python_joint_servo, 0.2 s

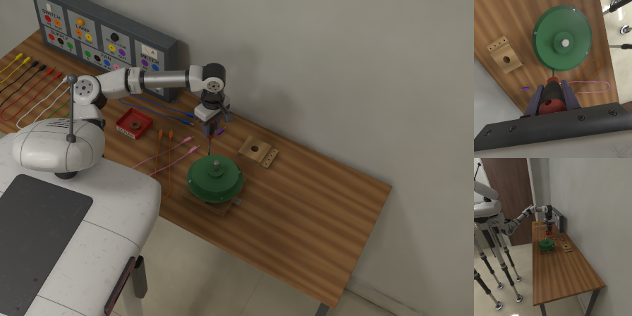R joints -34 112 76 102 66 98 -139, 673 -170 217, 0 0 -100, -92 39 0, 33. Torso joints 553. Base. Camera -461 -525 1569, 61 14 -78, 32 -94 8
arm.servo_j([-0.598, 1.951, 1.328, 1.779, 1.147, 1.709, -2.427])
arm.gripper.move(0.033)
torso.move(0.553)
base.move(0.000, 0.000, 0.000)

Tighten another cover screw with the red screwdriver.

arm.servo_j([-0.581, 1.882, 1.288, 1.784, 1.199, 1.762, -1.913])
arm.gripper.move(0.001)
